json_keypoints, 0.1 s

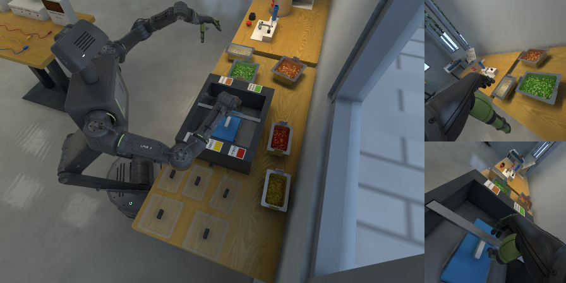R 578 -36 123, -1 1 -100, 51 86 1, 31, tips 14 24 124, 23 70 125, 6 70 125, -10 41 59, -22 40 53. L 563 407 257, 27 -2 -96, -88 -42 -24, 96, tips 15 12 123, 21 -106 124, 4 -106 125, -13 -107 122, -28 -104 102. Base. Camera 383 -795 1065, 8 54 -84, 99 -16 -1
{"right": {"points": [578.3, -37.7, 243.4, 564.5, -58.2, 123.2, 590.8, -14.1, 123.6], "thumb": [14.3, 23.6, 124.0], "index": [23.0, 69.7, 125.0], "middle": [5.7, 70.2, 124.9], "ring": [-9.8, 40.9, 59.2], "little": [-21.8, 39.7, 53.3]}, "left": {"points": [530.0, 409.1, 372.7, 511.8, 382.4, 243.4, 613.5, 430.8, 271.2], "thumb": [15.1, 12.0, 123.1], "index": [21.1, -105.7, 124.2], "middle": [4.0, -106.2, 125.3], "ring": [-12.6, -106.9, 121.5], "little": [-28.1, -104.4, 102.2]}, "base": [0.0, 0.0, 0.000]}

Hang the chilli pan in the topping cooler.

{"right": {"points": [578.2, -37.6, 247.2, 564.5, -58.0, 127.0, 590.6, -14.1, 127.4], "thumb": [14.4, 23.3, 124.1], "index": [23.6, 69.6, 125.0], "middle": [5.7, 70.1, 124.9], "ring": [-9.8, 41.9, 63.2], "little": [-20.8, 38.7, 59.3]}, "left": {"points": [530.0, 409.2, 372.7, 511.9, 382.5, 243.3, 613.6, 430.9, 271.1]}}
